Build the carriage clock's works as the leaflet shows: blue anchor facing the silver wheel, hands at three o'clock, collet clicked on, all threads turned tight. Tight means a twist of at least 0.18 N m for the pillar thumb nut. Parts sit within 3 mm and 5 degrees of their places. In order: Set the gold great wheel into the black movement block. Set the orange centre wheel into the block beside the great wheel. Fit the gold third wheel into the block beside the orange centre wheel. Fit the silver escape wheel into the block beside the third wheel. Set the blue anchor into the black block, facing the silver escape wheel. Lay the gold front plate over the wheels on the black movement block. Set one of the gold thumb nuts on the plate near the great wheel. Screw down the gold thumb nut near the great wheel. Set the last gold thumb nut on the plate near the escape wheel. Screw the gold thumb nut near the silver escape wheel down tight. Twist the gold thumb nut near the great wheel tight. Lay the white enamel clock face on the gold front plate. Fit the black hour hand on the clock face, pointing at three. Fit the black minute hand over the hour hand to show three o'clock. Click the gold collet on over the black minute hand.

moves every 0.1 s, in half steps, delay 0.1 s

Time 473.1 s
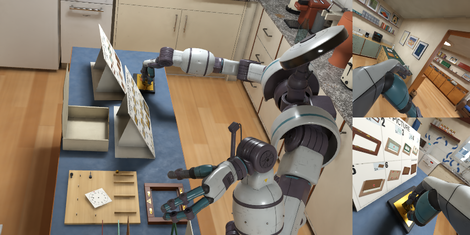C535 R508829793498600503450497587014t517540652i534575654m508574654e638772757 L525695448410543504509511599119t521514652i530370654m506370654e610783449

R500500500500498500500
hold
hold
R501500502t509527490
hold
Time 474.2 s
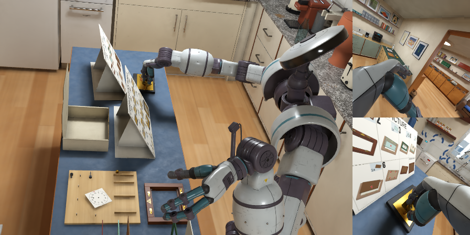C535 R508829793498600503456496590014t517540652i534575654m508574654e636773756 L525696448410543504509511599119t521514652i530370654m506370654e610783449

R501500502500500500500
hold
Rt512527490
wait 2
Rt507515495i498492497m500493497
Rt500501500i500499500m500499500
Rt500499500i500501500m500501500
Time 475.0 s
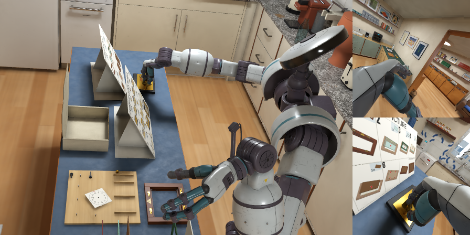C535 R508829793498600503456496590015t518540652i534575654m508574654e637773756 L525695448410543504509511599119t521514652i530370654m506370654e610783449

hold
Rt501500500i500501500m500501500
Rm500501500
Rt500496500i500504500m500504500
Rt502494500i499507500m500507500
Rt503494500i499508500
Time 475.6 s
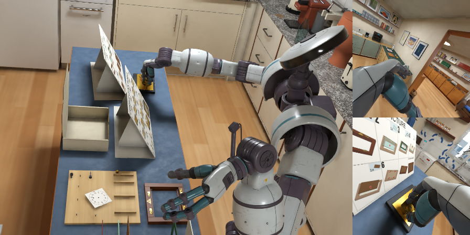C535 R508829793498600503457496590022t518536653i535579654m508578654e636773756 L525695448410543504509511599119t521514652i530370654m506370654e610783449

Rt503497500i499504500m501504500
Rt502500500
Ri500499500
Rm500501501
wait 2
R500474500t500496500i500504500m500505500
R501446502500502500500t500492501i500507501m500510500
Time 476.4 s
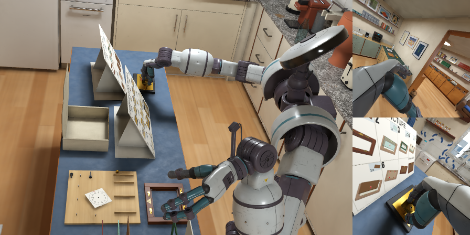C535 R508829793498600503457496590031t521532653i534584654m509583655e636773756 L525695448410543504509511599119t521514652i530370654m506370654e610783449

R502424503t500489501i500510501m500512500
R502426496t500488500i500511500m500511500
R508436464501498502500t501489500i500511500m500510500
R513446432504498507500t501489500i500511500m500510500
R519456407504496509500t500492500e539480513
